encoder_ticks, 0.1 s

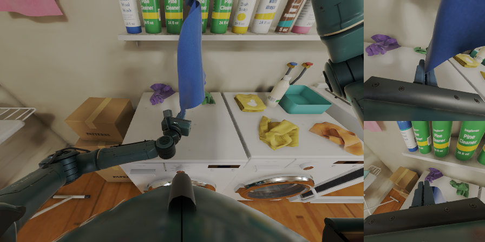R joints 100 23 -50 93 68 -85 31, 540 -22 1361, 70 48 -53, 57 -82 1, 2. L joints 48 26 -81 109 149 64 -95, 533 -5 988, 96 -28 -11, -28 -96 1, 2. Torso joints 426. Base. Head 0 45. Camera 111 0 1356, 71 0 -71, 0 -100 0
3187,2305,1476,3104,2824,1085,2403,2,2590,2339,1131,3292,3745,2776,965,2,426,0,0,2048,2048,2559

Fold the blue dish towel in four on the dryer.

3217,2294,1447,3107,2791,1060,2474,0,2587,2337,1129,3287,3739,2774,969,0,426,0,0,2048,2048,2559
